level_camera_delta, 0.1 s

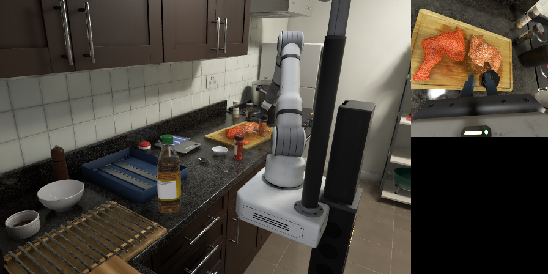R 335 424 1627, -22 81 54, 49 -39 78, 24. Base. Camera 1498, 1 33 94, 100 -2 0

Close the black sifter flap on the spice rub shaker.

R500509500499500501500 B500500500
